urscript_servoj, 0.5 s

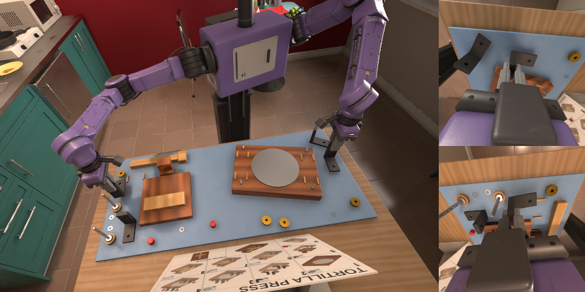R joints 121 106 70 85 38 123 -141, 334 -674 105, 0 0 -100, -98 20 0, 12. L joints 130 9 36 87 -20 -68 128, 538 87 101, 0 0 -100, 92 -40 0, 12. Torso joints 765. Base. Camera 844 -440 709, -62 21 -76, 41 91 -9
servoj([2.1160, 1.8469, 1.2215, 1.4871, 0.6673, 2.1460, -2.4641]) # right
rq_move(223) # right
servoj([2.2688, 0.1600, 0.6303, 1.5271, -0.3548, -1.1859, 2.2258]) # left
rq_move(223) # left
set_torso([0.765])
set_base([0.000, 0.000, 0.0000])

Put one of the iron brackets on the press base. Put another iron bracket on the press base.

servoj([2.1232, 1.8317, 1.3434, 1.8701, 0.5761, 2.4532, -2.1649]) # right
rq_move(254) # right
servoj([2.1594, -0.0905, 0.7703, 1.0666, -0.1584, -1.5142, 2.2372]) # left
rq_move(254) # left
set_torso([0.764])
set_base([0.000, 0.000, -0.0001])
